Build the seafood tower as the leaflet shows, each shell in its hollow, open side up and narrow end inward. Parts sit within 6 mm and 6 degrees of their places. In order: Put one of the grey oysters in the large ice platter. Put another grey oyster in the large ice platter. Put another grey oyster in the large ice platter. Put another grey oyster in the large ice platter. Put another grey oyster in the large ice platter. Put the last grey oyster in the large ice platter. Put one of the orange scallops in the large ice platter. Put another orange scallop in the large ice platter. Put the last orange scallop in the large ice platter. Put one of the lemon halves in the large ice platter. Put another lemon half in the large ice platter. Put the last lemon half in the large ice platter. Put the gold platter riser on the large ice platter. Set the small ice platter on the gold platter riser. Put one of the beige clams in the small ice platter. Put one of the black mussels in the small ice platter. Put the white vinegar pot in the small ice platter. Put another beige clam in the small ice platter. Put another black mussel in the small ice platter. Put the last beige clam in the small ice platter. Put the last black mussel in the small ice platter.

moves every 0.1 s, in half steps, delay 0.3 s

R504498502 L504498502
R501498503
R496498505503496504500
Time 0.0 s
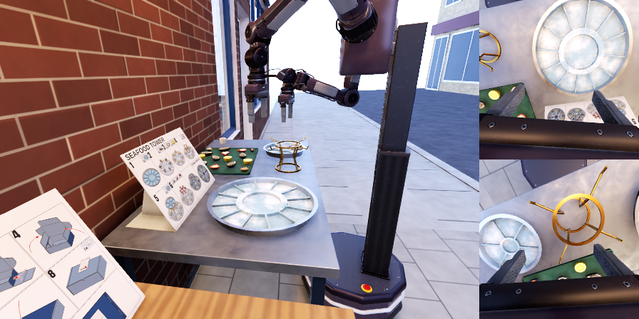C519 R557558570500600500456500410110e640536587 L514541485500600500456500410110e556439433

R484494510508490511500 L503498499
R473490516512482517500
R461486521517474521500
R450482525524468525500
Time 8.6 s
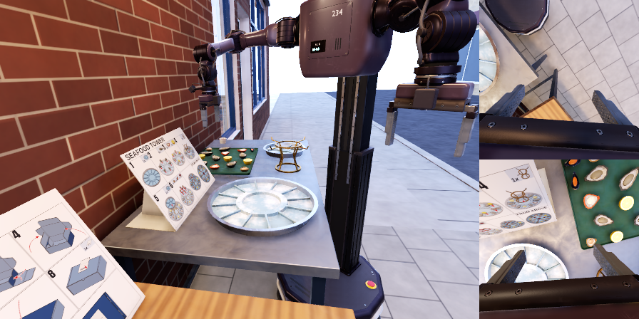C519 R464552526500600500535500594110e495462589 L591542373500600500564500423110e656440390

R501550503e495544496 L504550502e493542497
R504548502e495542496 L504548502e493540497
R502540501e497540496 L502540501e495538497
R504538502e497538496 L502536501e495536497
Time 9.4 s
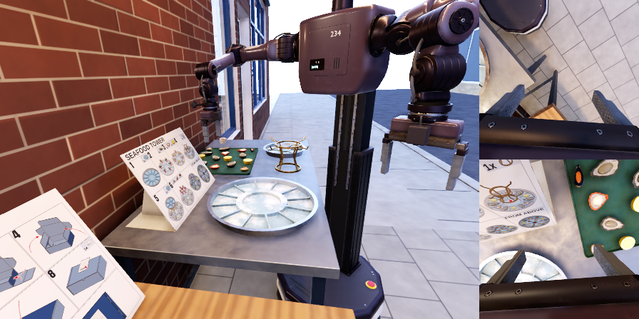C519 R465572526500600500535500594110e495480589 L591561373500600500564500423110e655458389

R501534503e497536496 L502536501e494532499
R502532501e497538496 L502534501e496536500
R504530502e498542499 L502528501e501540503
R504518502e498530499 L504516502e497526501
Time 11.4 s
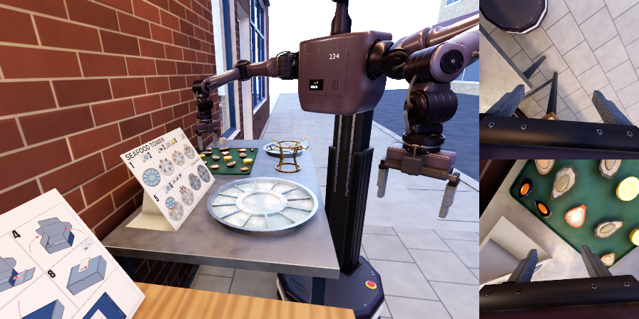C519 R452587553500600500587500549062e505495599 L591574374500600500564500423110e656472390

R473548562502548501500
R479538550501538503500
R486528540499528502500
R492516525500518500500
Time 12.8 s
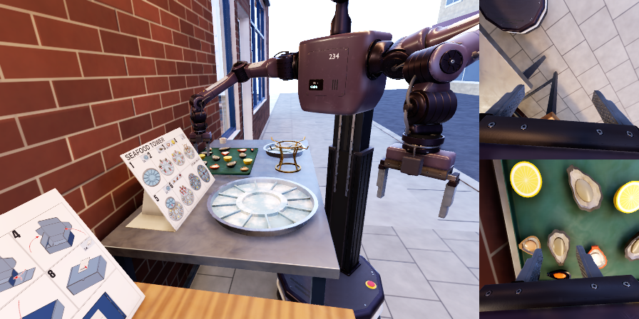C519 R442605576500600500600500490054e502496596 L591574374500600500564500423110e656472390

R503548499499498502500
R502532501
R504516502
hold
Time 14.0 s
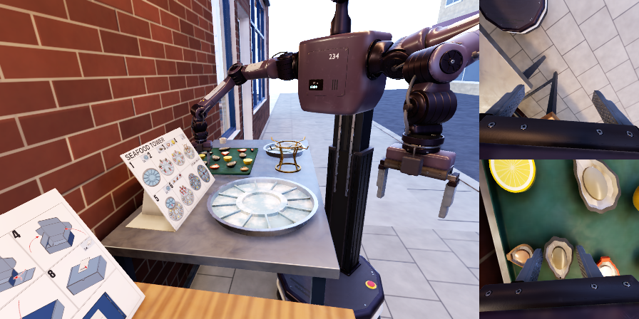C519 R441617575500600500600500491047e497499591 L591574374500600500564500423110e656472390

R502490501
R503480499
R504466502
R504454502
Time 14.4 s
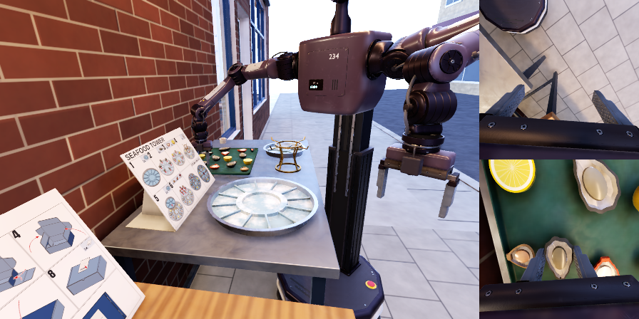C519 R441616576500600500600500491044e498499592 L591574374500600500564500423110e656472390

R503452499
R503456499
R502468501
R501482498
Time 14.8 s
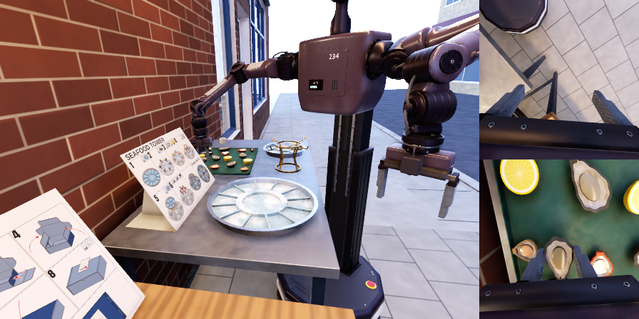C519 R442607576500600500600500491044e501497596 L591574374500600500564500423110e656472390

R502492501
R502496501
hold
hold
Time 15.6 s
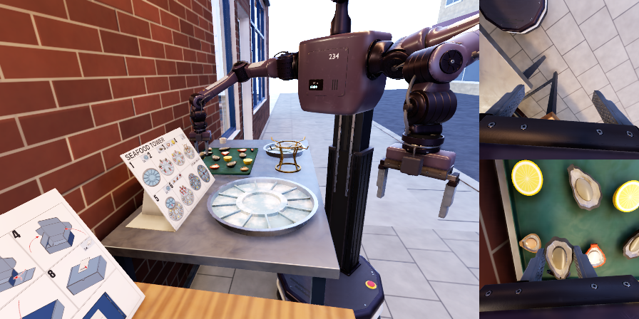C519 R443603574500600500600500491044e503496597 L591574374500600500564500423110e656472390

R571496434500502500500
R581496423500502500500
R585496419500502500500
R586498417
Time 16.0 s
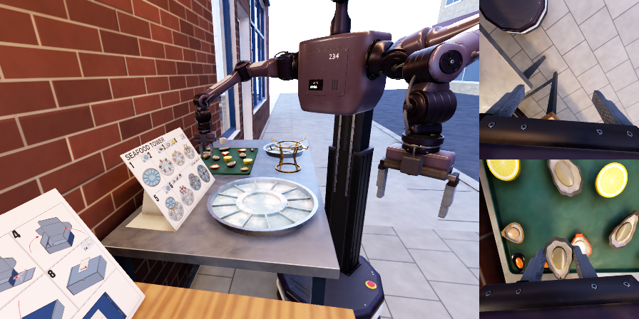C519 R453602564500600500599500490044e506495600 L591574374500600500564500423110e656472390

R586498417499502497500
R586498417499504497500
R586498417
R586496417500502500500
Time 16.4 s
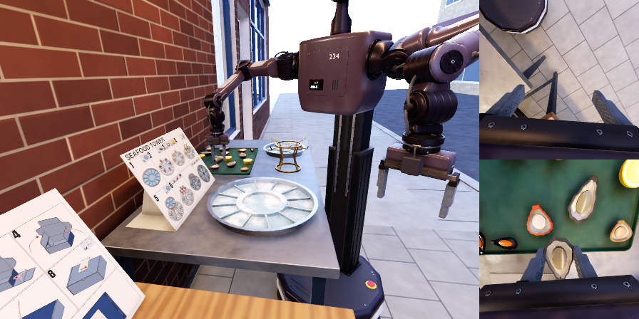C519 R474602543500600500599500488044e506495600 L591574373500600500564500423110e656472390

R586496417
R586498417500502500500e443516438
R586498417e437516419
R585498419498502499500e440520407
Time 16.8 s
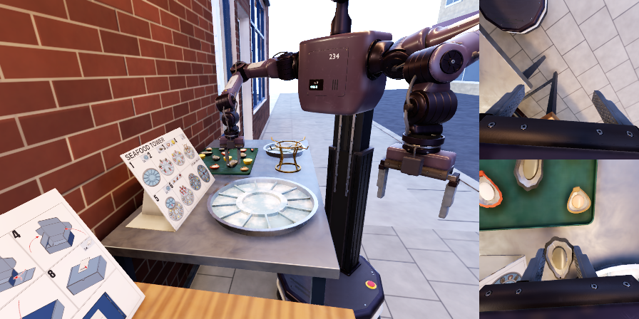C519 R491602527500600500599500486044e498498592 L591574373500600500564500423110e656472390

R580498425498504499500e449524398
R573496431
R560498444
R547498456
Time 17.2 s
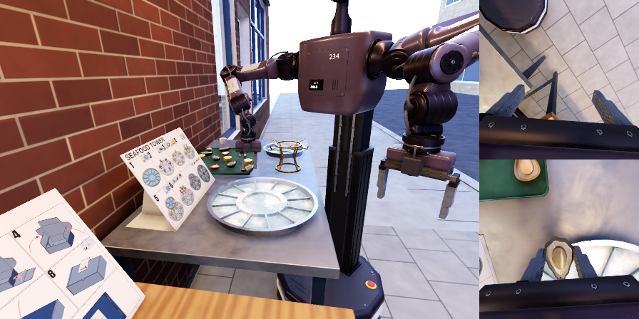C519 R509602509500600500599500484044e485502572 L591574373500600500564500423110e656472390

R533500473500502500500
R518500484
R508498493
hold
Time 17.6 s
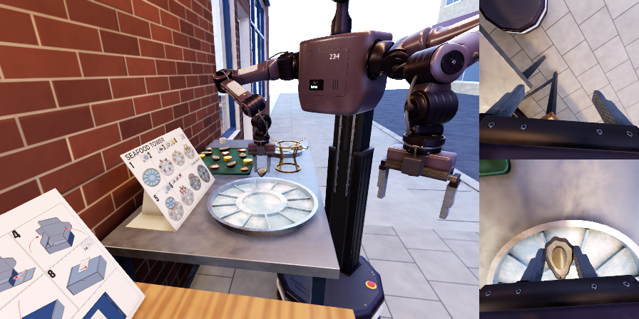C519 R520601499500600500599500483044e480507555 L591574373500600500564500423110e656472390

hold
R501500503
hold
R501506503
R501516503
R501530503
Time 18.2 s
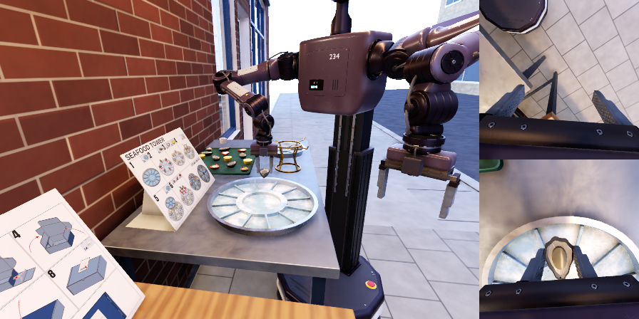C519 R521601497500600500599500483044e480507553 L591574373500600500564500423110e656472390

R501540503
R501542503
R501536503
R501524503e501506494
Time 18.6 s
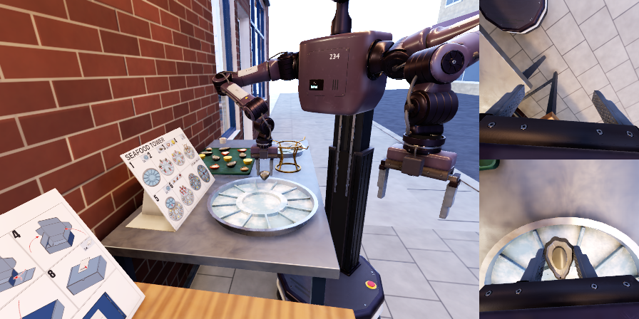C519 R521608497500600500599500483044e480511553 L591574373500600500564500423110e656472390

R501514503500500500510
R502506501500500500508
hold
hold
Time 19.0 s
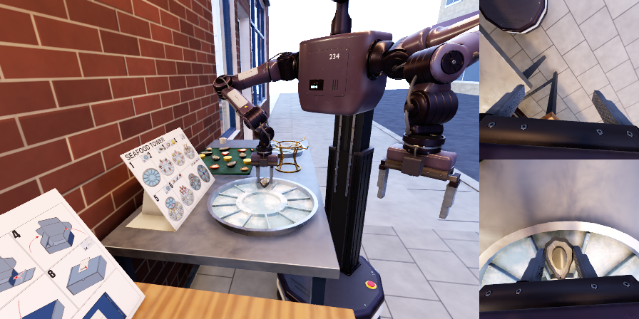C519 R521614498500600500599500483044e481513552 L591574373500600500564500423110e656472390

hold
hold
hold
hold
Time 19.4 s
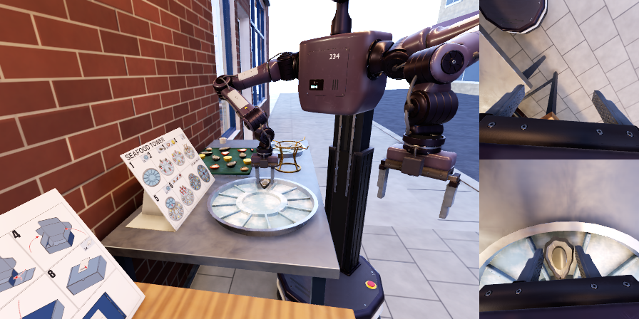C519 R521614497500600500599500483052e481513552 L591574373500600500564500423110e656472390

hold
hold
R498500504
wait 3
R501488503
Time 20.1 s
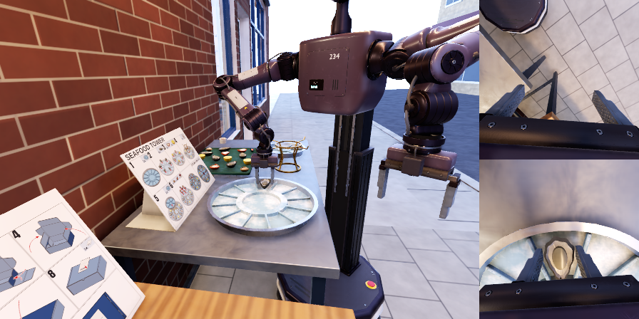C519 R521614498500600500599500483052e481513552 L591574373500600500564500423110e656472390

R500476504500500500511
R498460508
R498448519
R492458545498498499500
R484474570498494499500
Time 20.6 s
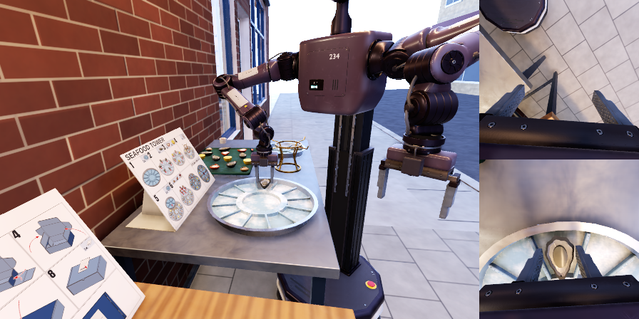C519 R521609498500600500599500483056e481511554 L591574373500600500564500423110e656472390

R479482596500494500500
R477486609500494500500
R477488613500492500500
R476488615500492500500
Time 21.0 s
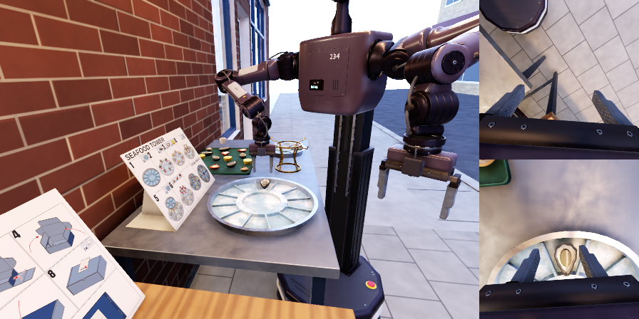C519 R517602512500600500599500486063e486504574 L591574373500600500564500423110e656472390

R476490615500492500500
R476492615502492501500e637460589
R475496614502492501500
R475500614500494500500
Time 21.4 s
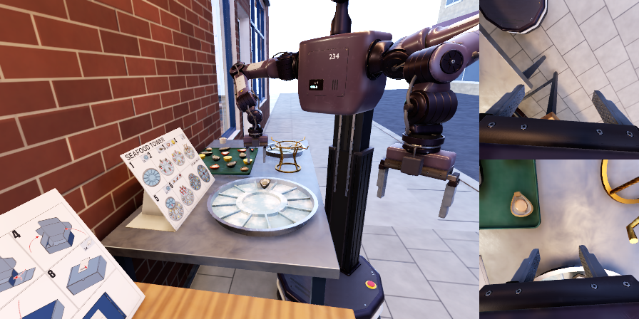C519 R513600534501600499600499491063e511494603 L591574374500600500564500423110e656472390

R476504615500492500500e601466526
R476508615500492500500
R475512612500492500500
R475512612502492501500
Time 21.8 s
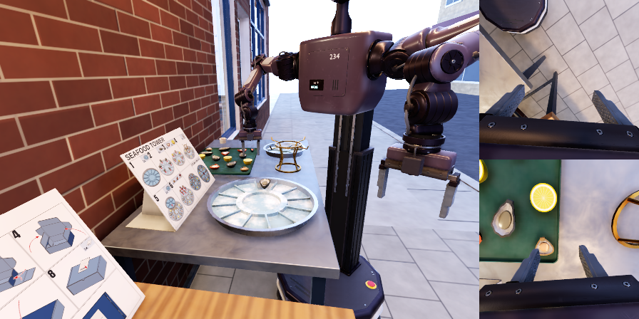C519 R507599560501600500600499497063e538486614 L591574373500600500564500423110e656472390

R479512605501494503500e530488501
R481510595499494502500e521496501
R484508576500494500500e506498501
R490506559
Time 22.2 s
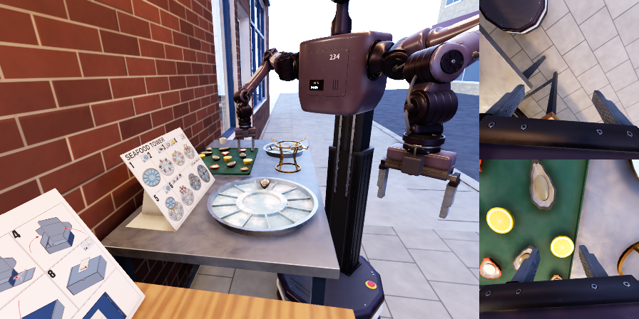C519 R501602587500600500600500503063e547481615 L591574373500600500564500423110e655472390

R492504540502498501500
R495502524
R499500511
hold
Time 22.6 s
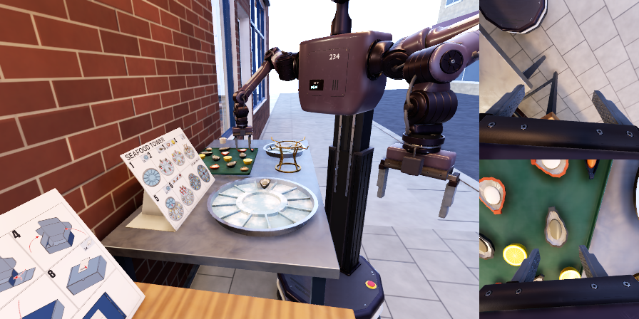C519 R498604600501600500600499506063e547480615 L591574374500600500564500423110e655472390

hold
hold
hold
R503498499
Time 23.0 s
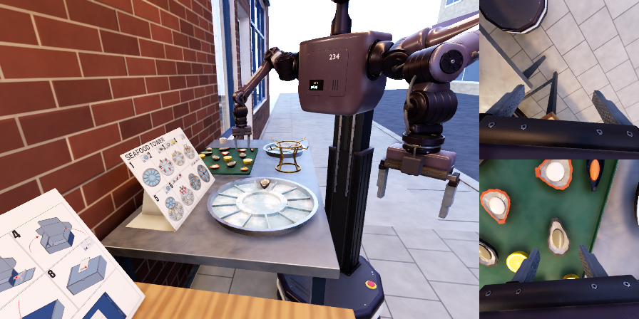C519 R497604602500600500600500507063e547480615 L591574373500600500564500423110e655472390

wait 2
R503506499500498500500
R501514498500494500500
R498528499500492500500
R500540500499492502500
R500540500
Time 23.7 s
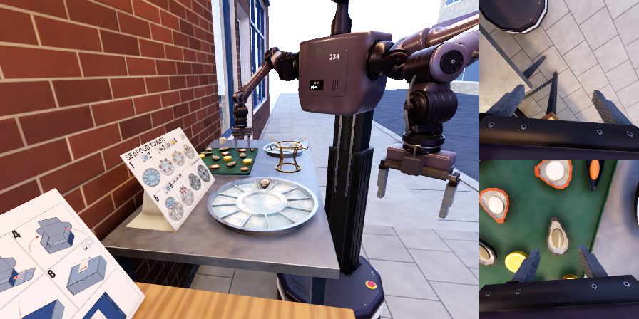C519 R497605602500600500600500509063e546481615 L591574373500600500564500423110e655472390

R502536501
R502526501500500500500
R502516501
hold
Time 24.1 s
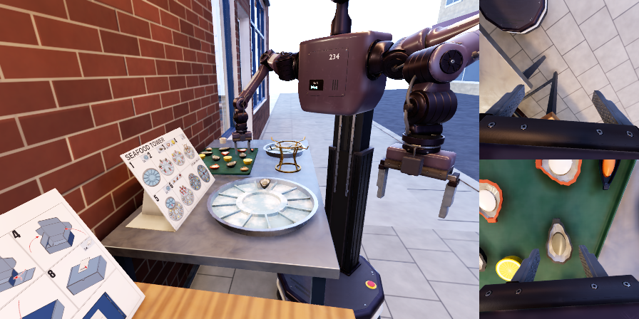C519 R497614601500600500599500512063e540484614 L591574374500600500564500423110e655472390

hold
R502498501500500500475
hold
hold
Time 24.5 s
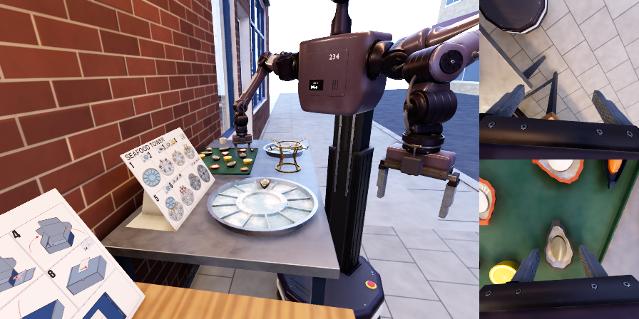C519 R497616601500600500599500512063e539485614 L591574374500600500564500423110e655472390

hold
hold
hold
hold
R502492501e510502502
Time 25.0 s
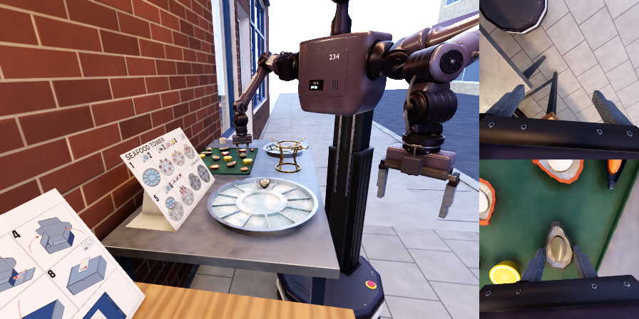C519 R497616602500600500599500512044e539485614 L591574374500600500564500423110e655472390

R502482501
R502466501
R504454500
R503452499
R500458500
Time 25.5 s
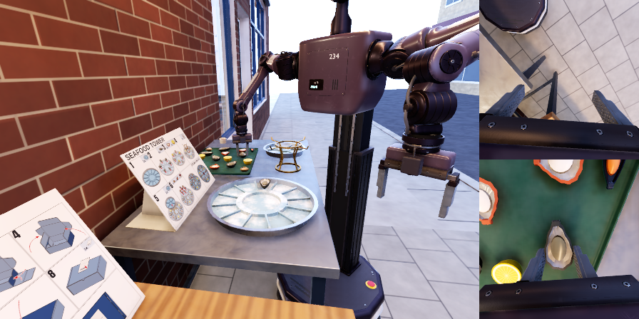C519 R497612602500600500599500512044e542484615 L591574374500600500564500423110e655472389

R500470500
R502482501
hold
R502498501
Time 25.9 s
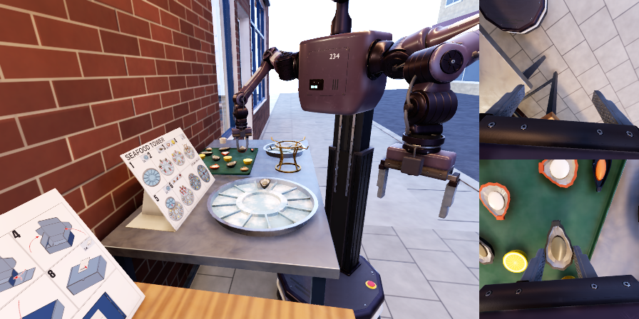C519 R497604602500600500599500512044e547479614 L591574373500600500564500423110e655472389

hold
hold
R502498492500496500500
R501498479500492500500e497506501
R501498456500486500500e493508501
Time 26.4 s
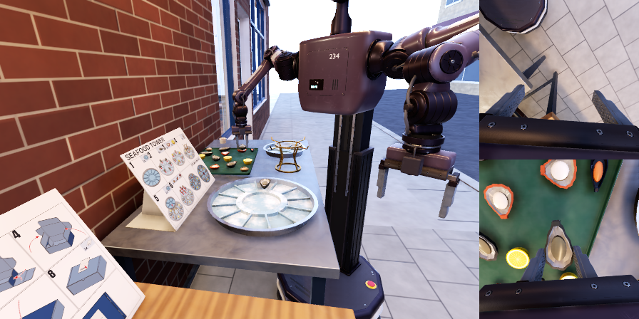C519 R497603601500600500599500513044e547479614 L591574374500600500564500423110e655472389

R503500433500478500500
R503500410502470501500
R504498393500462500500
R508498384500458500500e442522492
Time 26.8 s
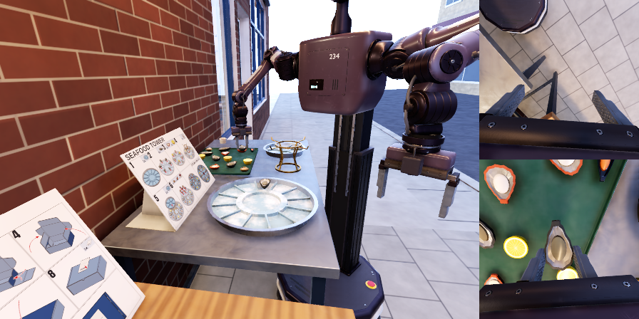C519 R497603590500600500597500526044e545480614 L591574374500600500564500423110e655472389

R513498380500458500500e433530488
R519498381498458499500e423532481
R524500383498456499500e411534469
R528500385500456500500e403540458
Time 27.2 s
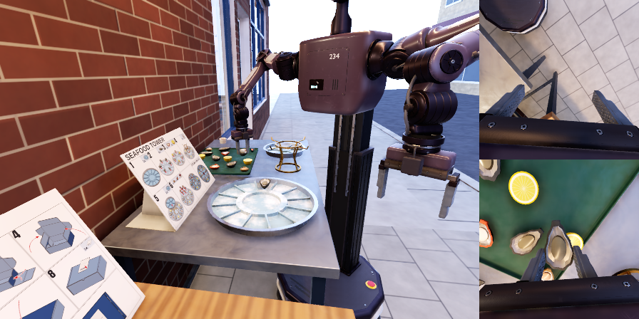C519 R498603567500600500586500552044e532484612 L591574373500600500564500423110e655472389

R535500384500456500500
R539496386499456502500
R546498389500456500500
R551498392500456500500
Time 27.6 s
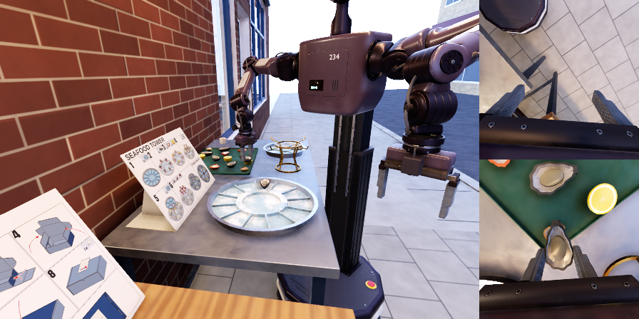C519 R504603540500600500563500577044e511493603 L591574373500600500564500423110e656472390

R555500393500456500500e408550363
R560500396498456499500e424544351
R566498398498456499500
R573498402500456500500e461530326
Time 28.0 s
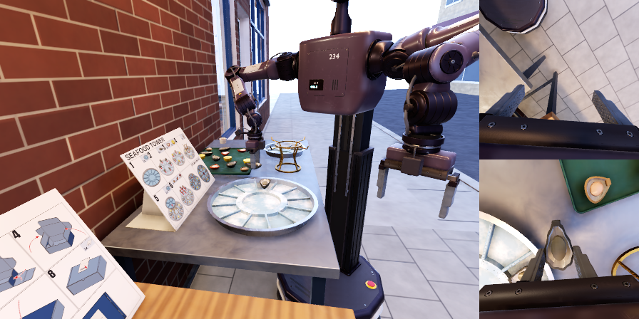C519 R515603516500600500534500594044e489504579 L591574373500600500564500423110e656472390

R577498404500458500500e477500310
R579498409500458500500e500478309
R580498416500458500500e523482330
R575498427498464499500e537484362
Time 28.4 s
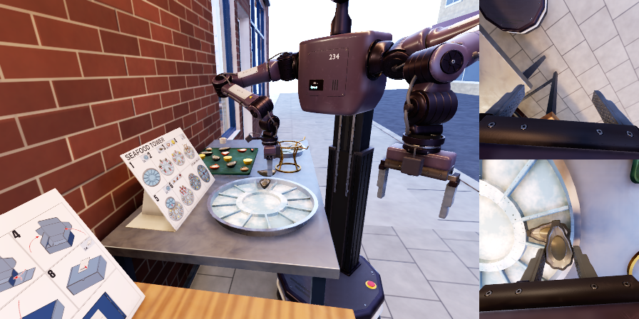C519 R531603494500600500501500600044e479510540 L591574373500600500564500423110e656472390

R564500440498470499500e541484391
R547510456498476499500e535498426
R533524472498484499500
R517538488498492499500
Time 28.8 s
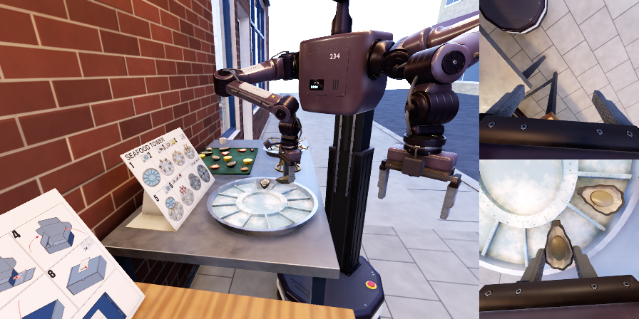C519 R547603477500600500473500596044e486506508 L591574373500600500564500423110e656472390

R504544497
R500536500
R501522503500500500510e504524506
R501510503500500500508
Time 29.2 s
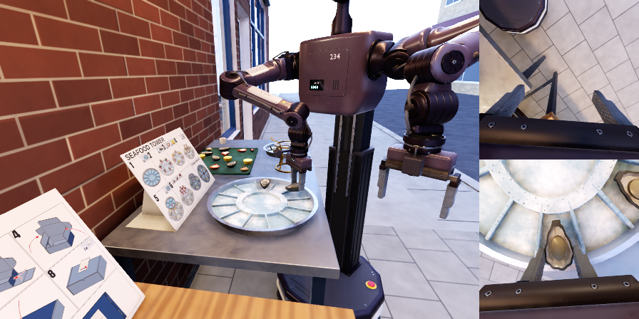C519 R551612472500600500466500594044e491511502 L591574373500600500564500423110e656472390

hold
hold
hold
hold
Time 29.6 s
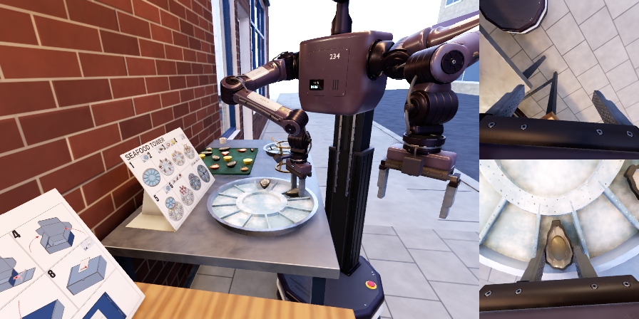C519 R551614472500600500466500594045e491514503 L591574373500600500564500423110e656472390

hold
hold
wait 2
R500498504
hold
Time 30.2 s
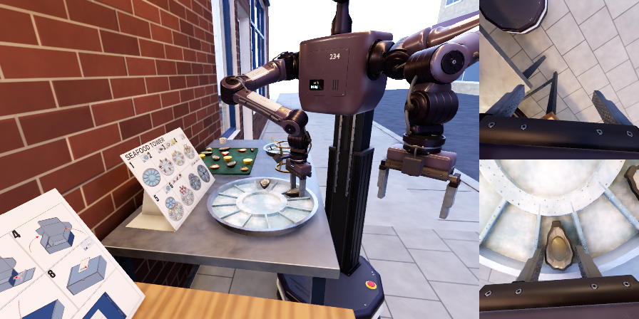C519 R551614472500600500466500594052e491514503 L591574373500600500564500423110e656472390

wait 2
R501488503
R498474504500500500511
R493458510
R487450523500496500500
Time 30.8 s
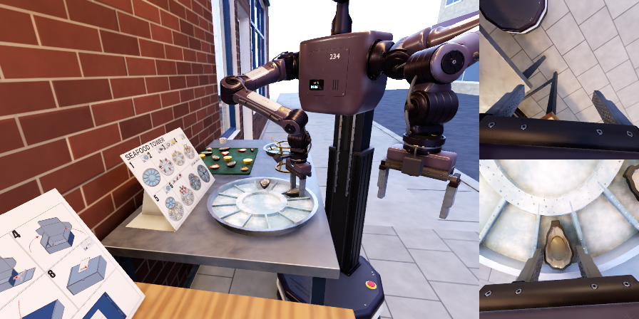C519 R551614473500600500466500594052e491513503 L591574373500600500564500423110e656472390

R470464544500492500500
R453484566500488500500
R437494585500484500500
R428498596500482500500
